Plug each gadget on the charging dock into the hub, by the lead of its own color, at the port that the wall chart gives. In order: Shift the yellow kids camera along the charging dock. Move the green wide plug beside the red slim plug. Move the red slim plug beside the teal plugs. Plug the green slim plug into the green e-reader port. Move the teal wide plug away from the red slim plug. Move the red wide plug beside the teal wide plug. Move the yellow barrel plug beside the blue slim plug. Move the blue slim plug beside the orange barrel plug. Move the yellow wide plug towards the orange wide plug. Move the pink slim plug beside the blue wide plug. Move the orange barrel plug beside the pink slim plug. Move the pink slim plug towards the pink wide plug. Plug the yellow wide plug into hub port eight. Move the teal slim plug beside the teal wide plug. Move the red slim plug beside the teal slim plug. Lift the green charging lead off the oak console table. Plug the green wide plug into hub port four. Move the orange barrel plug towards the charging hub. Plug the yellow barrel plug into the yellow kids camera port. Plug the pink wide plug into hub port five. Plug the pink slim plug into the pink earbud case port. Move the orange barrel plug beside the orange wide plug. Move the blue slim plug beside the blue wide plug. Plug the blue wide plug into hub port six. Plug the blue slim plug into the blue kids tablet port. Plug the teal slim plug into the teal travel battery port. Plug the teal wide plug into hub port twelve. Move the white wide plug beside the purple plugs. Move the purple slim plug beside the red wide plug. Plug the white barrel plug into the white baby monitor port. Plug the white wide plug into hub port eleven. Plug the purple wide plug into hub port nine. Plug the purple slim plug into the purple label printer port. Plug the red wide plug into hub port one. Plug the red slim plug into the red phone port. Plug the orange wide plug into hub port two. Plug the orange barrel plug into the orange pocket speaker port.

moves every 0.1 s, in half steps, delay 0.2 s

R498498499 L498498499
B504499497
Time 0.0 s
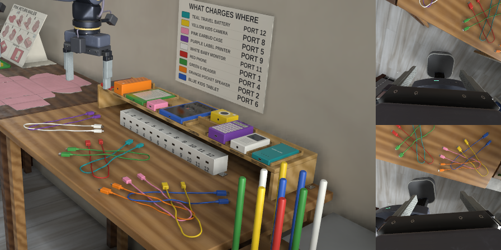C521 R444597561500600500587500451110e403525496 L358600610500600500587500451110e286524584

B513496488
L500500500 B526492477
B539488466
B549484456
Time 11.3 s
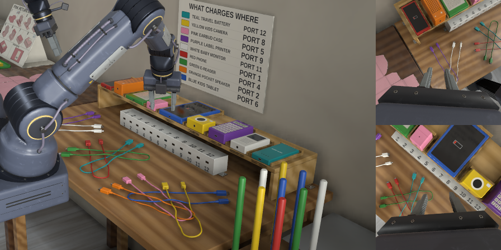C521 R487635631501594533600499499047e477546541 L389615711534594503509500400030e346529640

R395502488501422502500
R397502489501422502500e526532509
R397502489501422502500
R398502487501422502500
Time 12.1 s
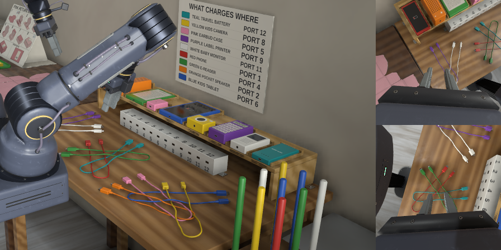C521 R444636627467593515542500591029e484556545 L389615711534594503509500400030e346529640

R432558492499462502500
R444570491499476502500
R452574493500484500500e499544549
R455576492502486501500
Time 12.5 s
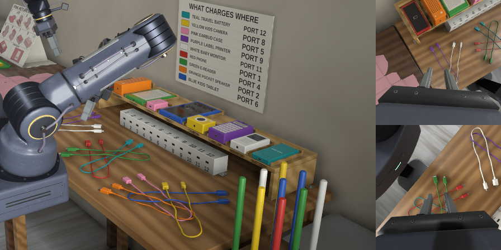C521 R427646626463593503508500600029e484563558 L389615711534594503509500400030e346529640

R462564494502488501500
R469552494500490500500
R483528495500494500500
hold
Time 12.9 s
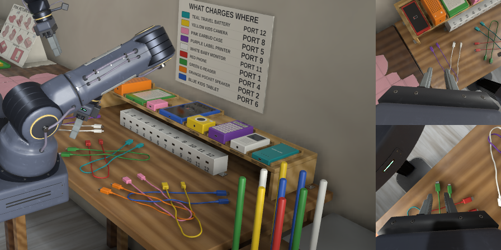C521 R418660625462593499498500600029e484572568 L389615711534594503509500400030e346529640

hold
R501498498
R499502498
R492520498
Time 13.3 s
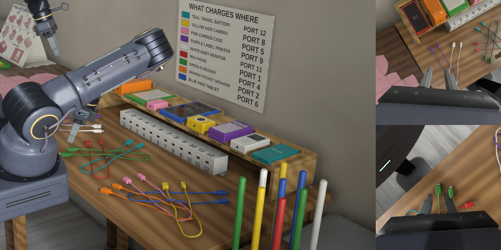C521 R417663625462593498496500600029e483574570 L389615711534594503509500400030e346529640

R486540496
R486546498
R486542498
R486534496
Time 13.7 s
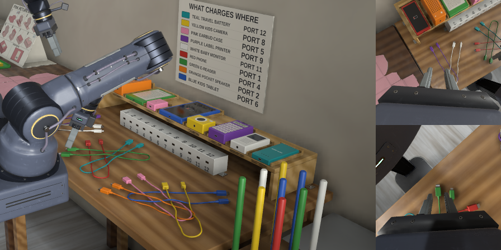C521 R415669625462593498496500600029e482576573 L389615711534594503509500400030e346529640

R488530497
R493518496
hold
R501498498
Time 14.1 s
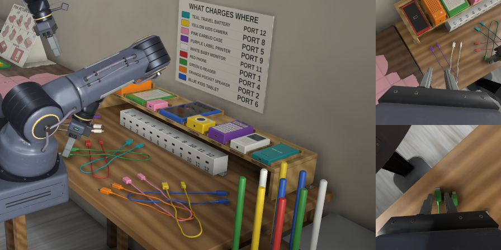C521 R413676625462593498496500600029e481580577 L389615711534594503509500400030e346529640

R501498498500500500471
hold
hold
hold
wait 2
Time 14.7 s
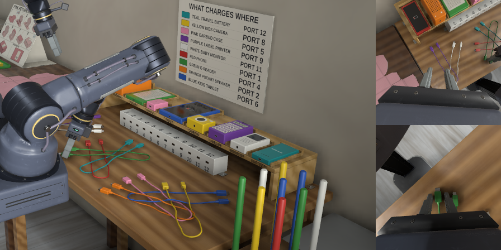C521 R413676624462593498496500600024e481580577 L389615711534594503509500400030e346529640

hold
hold
R505480505500510500500
R513458514500520500500
R521440522500530500500
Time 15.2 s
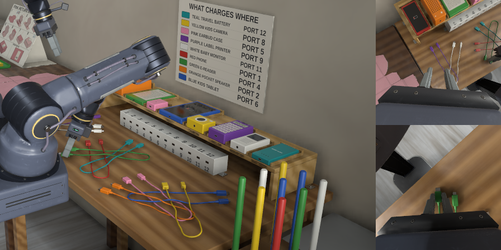C521 R413676625462593498497500600016e481580577 L389615711534594503509500400030e346529640

R529438531500538500500
R539450546500550500500e501462475
R549472557500560500500e495474486
R557488565500566500500e488476497 L501498498
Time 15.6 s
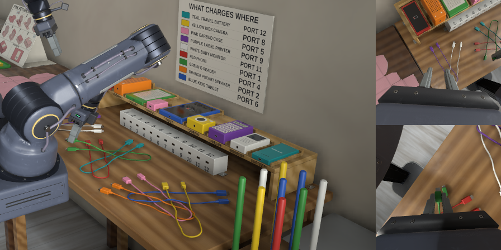C521 R418664631463593508521500598016e481572572 L389615711534594503509500400030e346529640

R556496567502568499500e479476507
R558496570502568499500
R558498568500568500500
R558498568500568500500
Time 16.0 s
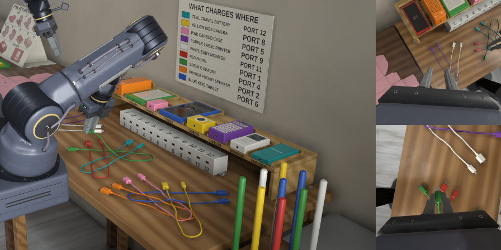C521 R430662645471593524564500577016e478567571 L389615711534594503509500400030e346529640

R557504565501568498500
R550518559501562498500
R543534549502554499500
R532544536502542499500
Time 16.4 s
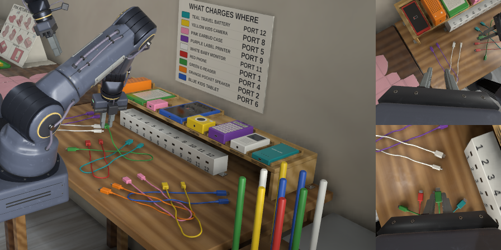C521 R442663659485593534592500538016e471563577 L389615711534594503509500400030e346529640

R523546523501530498500
R511540511500518500500
R505534504
R502518499500502500500
